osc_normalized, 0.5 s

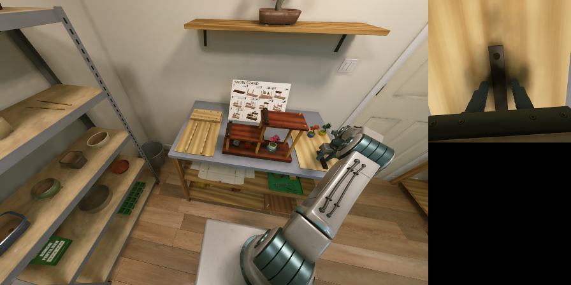R 621 -411 23, 9 0 -100, -3 -100 0, 40. Base. Camera 3 162 721, 68 10 -73, 15 -99 0

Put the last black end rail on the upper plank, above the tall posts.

[-0.004, -0.001, 0.002, 0.000, 0.000, 0.000, 1.00, 0.000, 0.000, 0.000]
